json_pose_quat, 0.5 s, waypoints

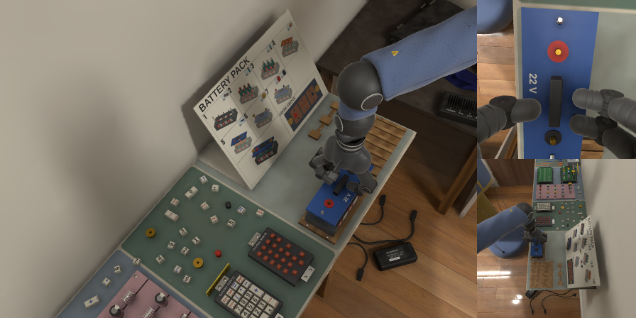R 674 -61 103, 1 0 -100, 87 49 1, 31, tips 0 -28 159, 15 26 160, -15 25 160. Base. Camera 227 318 1092, 53 -15 -83, -40 -91 -9
{"arm": {"position": [0.674, -0.061, 0.103], "rotation": [0.005, 0.505, 0.863, 0.003], "gripper": 0.031, "thumb": [0.000, -0.028, 0.159], "index": [0.015, 0.026, 0.160], "middle": [-0.015, 0.025, 0.160]}, "base": [0.000, 0.000, 0.000]}

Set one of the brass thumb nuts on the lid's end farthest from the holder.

{"arm": {"position": [0.682, -0.017, 0.120], "rotation": [0.007, 0.338, 0.941, 0.012], "gripper": 0.030, "index": [0.015, 0.025, 0.160]}, "base": [0.000, 0.000, 0.001]}
